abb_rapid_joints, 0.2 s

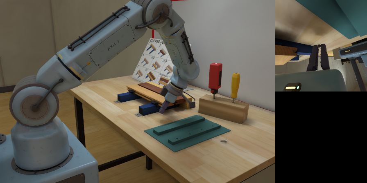R joints 14 50 23 94 -18 68 -156, 548 65 48, -35 28 -89, -62 -78 0, 8. Torso joints 518. Base. Camera -52 -665 431, 52 80 -31, 84 -55 0
MoveAbsJ [13.6,50.3,22.6,94.2,-17.7,68.3,-156.3], vmax, fine, tool0;
g_MoveTo 7.5;
Set_torso [518.0];
Set_base [0.0,0.0,0.0];

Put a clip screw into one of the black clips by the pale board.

MoveAbsJ [13.1,49.3,22.8,95.2,-17.5,66.1,-155.6], vmax, fine, tool0;
g_MoveTo 0.0;
Set_base [0.0,0.1,0.0];
